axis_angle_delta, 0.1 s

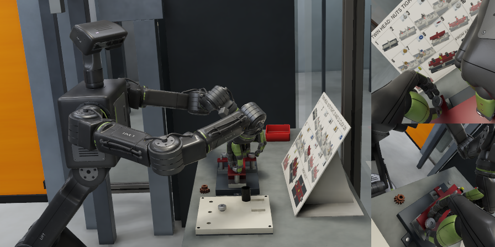R 489 -117 89, 0 1 -100, -36 93 1, 20, tips 15 29 124, 24 65 125, 6 64 125, -10 40 66, -21 39 59. L 540 7 92, 2 -1 -100, -100 -3 -2, 21, tips 14 -27 125, 24 -62 126, 7 -63 126, -10 -40 66, -22 -39 59. Base. Camera 525 -1689 703, -12 95 -28, 99 10 -7

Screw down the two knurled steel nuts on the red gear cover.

right position: 0.0 -0.1 0.0; rotation: -0.33 -0.23 0.92 1.1; gripper: 1.7; thumb: 0.0 0.3 0.0; index: 0.0 -0.2 -0.1; middle: 0.0 -0.1 0.0; ring: 0.0 0.0 0.0; little: 0.0 0.0 0.0
left position: 0.0 0.0 -0.1; rotation: 0.37 0.33 0.87 1.1; gripper: 0.4; thumb: 0.2 -1.0 -0.3; index: -0.1 0.3 -0.2; middle: 0.0 0.3 -0.2; ring: 0.0 0.0 -0.2; little: 0.0 0.0 -0.1
base: 0.0 0.0 0.0
